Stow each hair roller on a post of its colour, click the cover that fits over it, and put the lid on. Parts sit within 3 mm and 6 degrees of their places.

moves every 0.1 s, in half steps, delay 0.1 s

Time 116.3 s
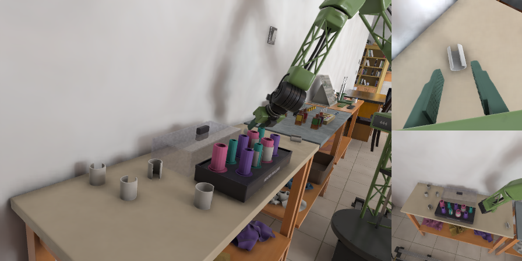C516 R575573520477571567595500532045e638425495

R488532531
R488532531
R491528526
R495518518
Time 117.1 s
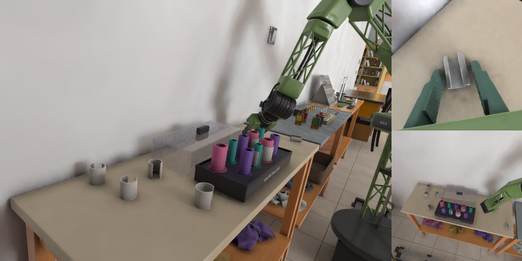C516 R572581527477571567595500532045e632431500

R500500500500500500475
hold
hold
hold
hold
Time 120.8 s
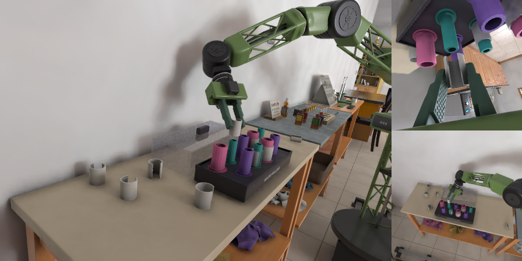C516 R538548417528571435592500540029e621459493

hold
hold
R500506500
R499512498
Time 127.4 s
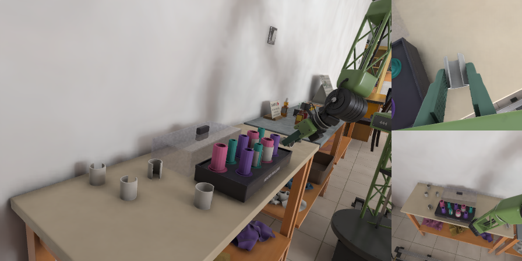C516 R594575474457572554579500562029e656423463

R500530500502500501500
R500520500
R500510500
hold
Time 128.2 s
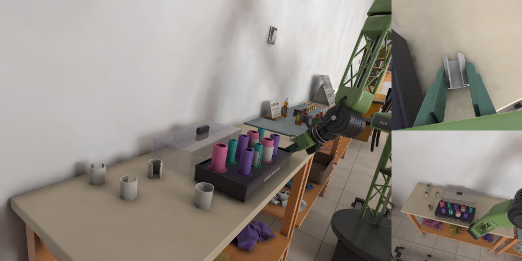C516 R594581474456571555578500562031e654428461

hold
hold
R500496500
R500484500
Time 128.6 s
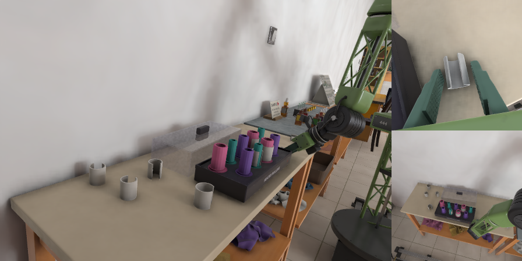C516 R594581474456571555578500562045e654427461

R498466501498500499500
R495448506494500495500
R495444510489500491500
R495468510480500483500
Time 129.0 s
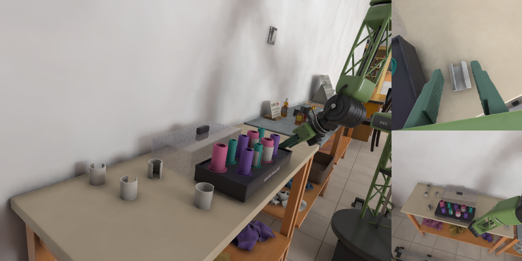C516 R594571475459575552578500562045e658418468

R494492508472500475500
R493504506467500472500
R497504503467500474500
R498502501470500477500
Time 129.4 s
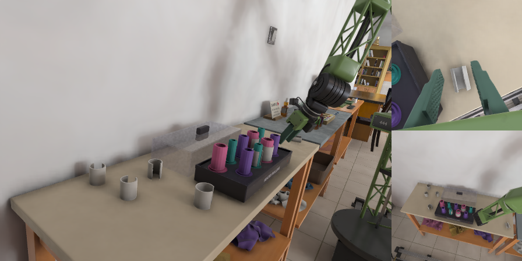C516 R593571477474591533578500562045e656411481

R498502501473500479500
R499502502475500480500
R499502502478500482500
R498502501478500482500
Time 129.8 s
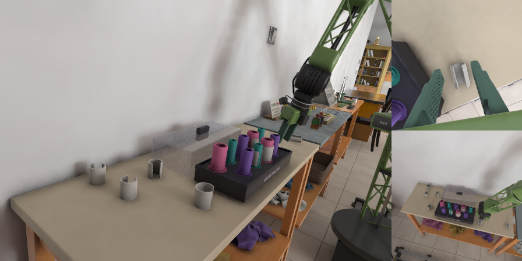C516 R593571477488598516578500562045e653409491

R498502501478500482500
R499502502478500482500
R501500502476500482500
R500498500475500480500
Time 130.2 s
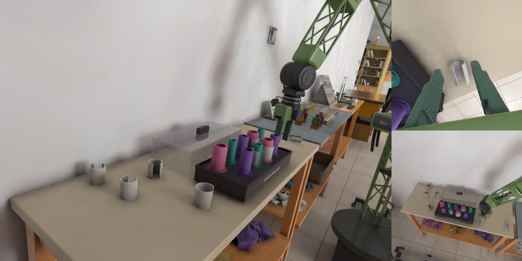C516 R592571477501600499578500562045e648410499

R498498501472500477500
R498500501467500474500
R499498502467500472500
R499496502467500472500
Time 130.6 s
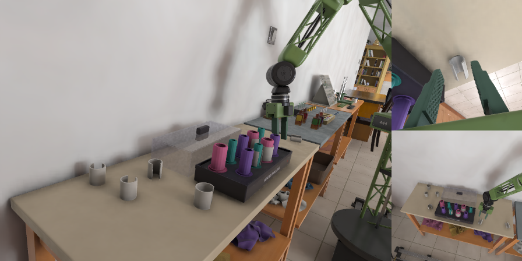C516 R592571478519595476578499562045e641414509

R497496503465500473500
R497496503465500473500
R497494505467500472500
R497496505467500474500
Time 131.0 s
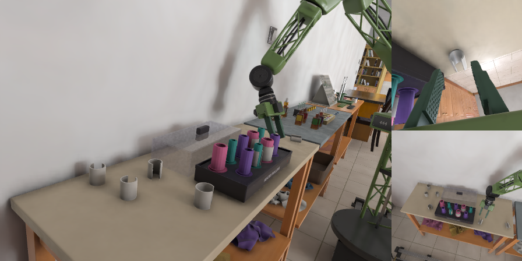C516 R591569478537581454578500562045e632423520

R497496505470500477500
R498498507475500478500
R496500507480500483500
R492506509486500487500
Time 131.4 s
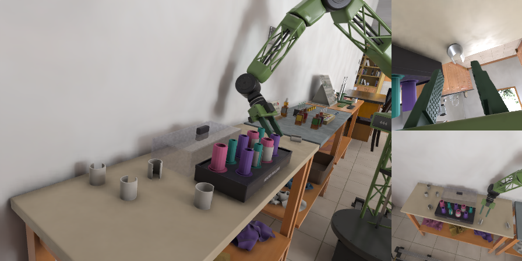C516 R590569480548564440578500562045e625433526

R496508507491500492500
R497512505
R497508503
hold
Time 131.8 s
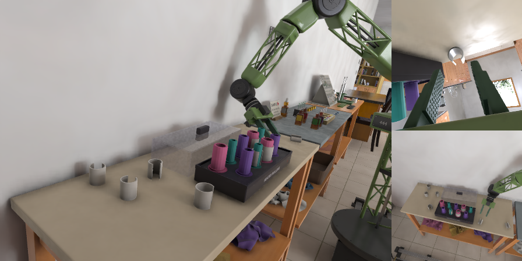C516 R589571481550560437578500562045e623438528

hold
hold
R508506493
R514516483
R523528472
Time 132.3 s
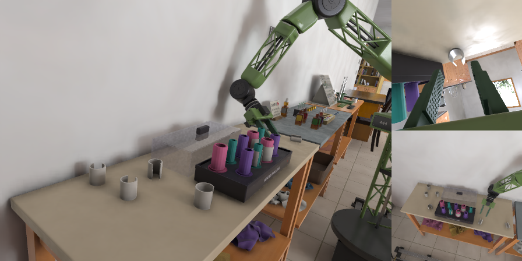C516 R590572480550560437578500562045e622438527

R529534464
R529532464
R521526473
R515518481
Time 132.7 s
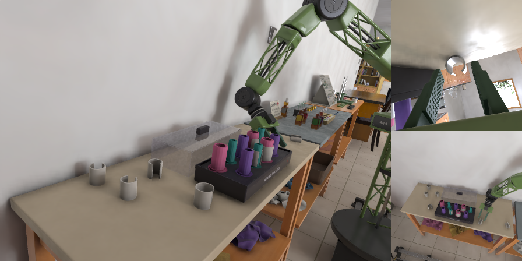C516 R596579473550560437578500562045e622441521

R509510489
R505506494
hold
R500500500
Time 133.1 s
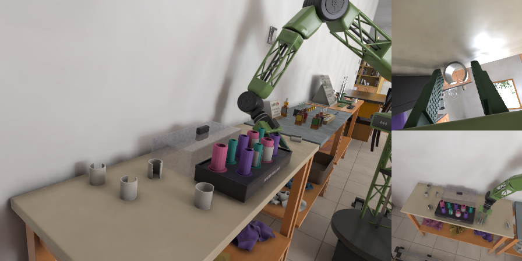C516 R597581470550560437578500562045e622442520

hold
R500500500500500500476
R500500500
hold
hold
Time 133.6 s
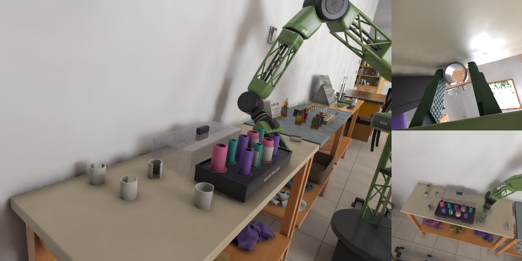C516 R597581470550560437578500562030e622442520

hold
hold
R500498500
R500486500
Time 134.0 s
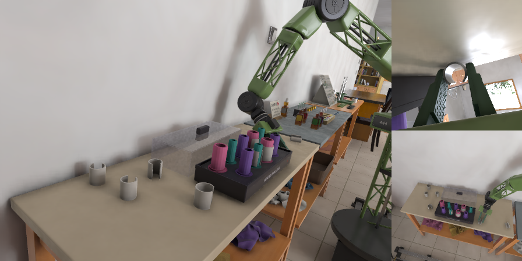C516 R597581470550560437578500562029e622442520

R500470500
R499444502501498504500
R499422502505496511500
R497412503513492521500
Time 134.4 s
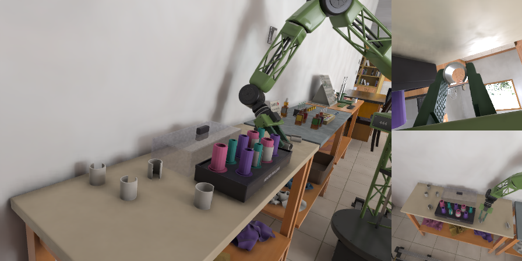C516 R597569471548563439577502563029e627432520

R492416500517486530500
R481428493519484536500
R472440481521484536500
R460454472521484536500
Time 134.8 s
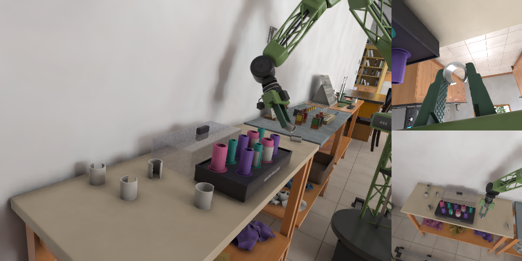C516 R593553469536581454568510572029e642412515

R449464463520484538500
R445476456520484538500
R440486453520484538500
R440498451521484536500
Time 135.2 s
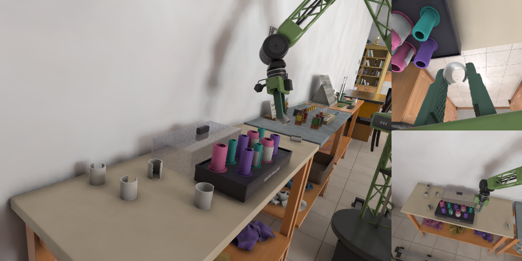C516 R581547460516594471555516582029e649406505

R438502452522484537500
R437502450520484538500
R437502450520486538500
R437502450520486538500
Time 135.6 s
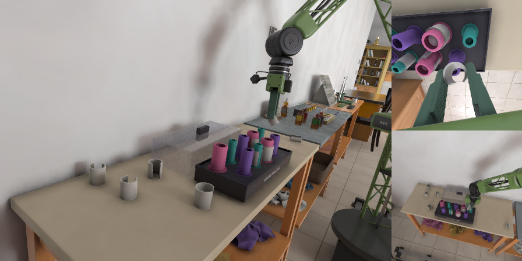C516 R568547450492599487540515590029e652408493

R439500449520484538500
R440500453519484536500
R443502454518486534500
R448502457516488533500
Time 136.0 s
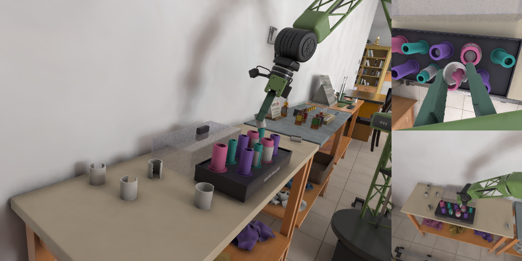C516 R554547439467595498526511596029e653413482

R450498458515488531500
R450498458515488529500
R444504452515488529500
R443506448514490525500
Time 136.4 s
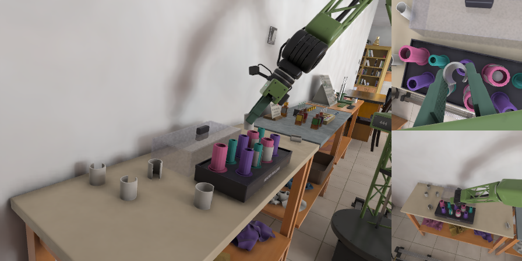C516 R543546429448585504515504599029e653419473

R450510452509494516500
R463514465505496509500
R475518480
R488514489501500502500
